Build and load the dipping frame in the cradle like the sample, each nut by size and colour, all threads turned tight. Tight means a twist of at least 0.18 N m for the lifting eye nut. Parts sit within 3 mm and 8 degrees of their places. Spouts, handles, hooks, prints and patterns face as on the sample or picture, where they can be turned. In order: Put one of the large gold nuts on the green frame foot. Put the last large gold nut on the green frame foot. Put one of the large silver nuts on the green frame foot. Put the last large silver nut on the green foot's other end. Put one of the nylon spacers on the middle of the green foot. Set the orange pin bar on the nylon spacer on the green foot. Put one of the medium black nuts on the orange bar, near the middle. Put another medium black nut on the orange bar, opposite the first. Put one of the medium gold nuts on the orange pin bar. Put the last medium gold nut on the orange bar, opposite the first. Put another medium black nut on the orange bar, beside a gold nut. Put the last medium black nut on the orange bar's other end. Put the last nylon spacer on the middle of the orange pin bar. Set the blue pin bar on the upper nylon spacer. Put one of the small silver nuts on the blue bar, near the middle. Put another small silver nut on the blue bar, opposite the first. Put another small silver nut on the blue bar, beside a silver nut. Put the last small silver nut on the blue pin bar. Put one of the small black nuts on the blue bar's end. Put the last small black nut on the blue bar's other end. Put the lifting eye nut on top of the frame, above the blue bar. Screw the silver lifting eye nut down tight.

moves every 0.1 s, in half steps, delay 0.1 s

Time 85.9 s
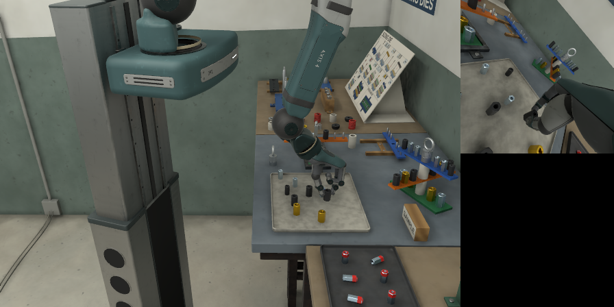C527 R557648489501600495598500518004t515532624i516559626m507543568e552510485

R496454603500470500500
R494460608501470502500m500500497
R495464610500470500500
R495466610500470500500
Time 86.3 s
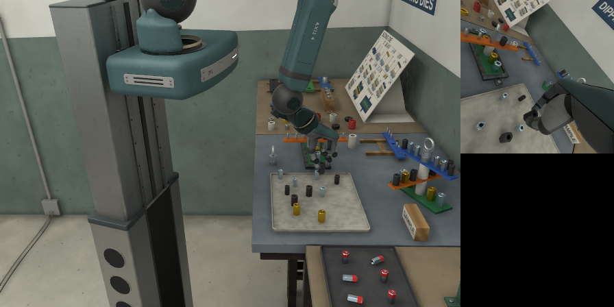C527 R557637511502600495591500541004t515532624i516559626m507544564e543496505

R493468613500472500500m500501499
R493470613502472499500
R493474613502474499500
R493480613500476500500
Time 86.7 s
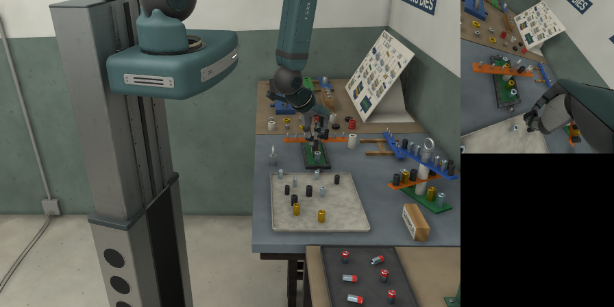C527 R556632530503600495582500557005t515532624i516559626m507544563e536491516

R493490613501476502500
R492506613500478500500
R492518603502480499500
R493522580502486499500
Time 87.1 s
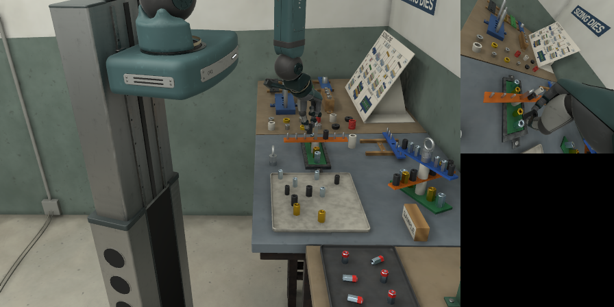C527 R555630556504600496570500571005t515532624i516559626m507544563e527491529

R496518553500490500500
R496512532
R496506517
R499502507502500499500t502511497
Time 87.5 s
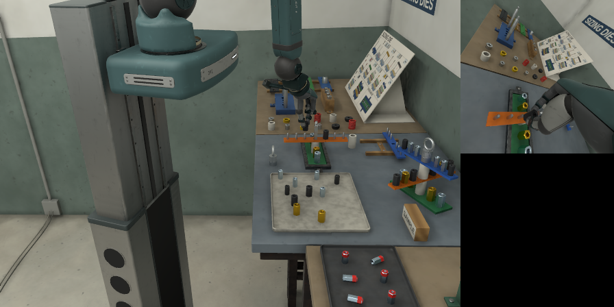C527 R554634566504600496566501575005t515532624i516559626m507544563e525494533

hold
hold
hold
hold
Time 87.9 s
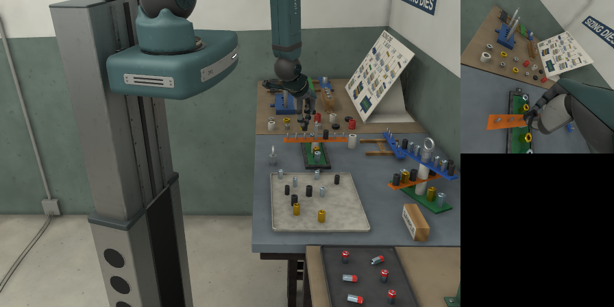C527 R554634566504600497566500575005t516532624i516559626m507544563e525495533

R500506500
R503512501
R503516501
R500516500
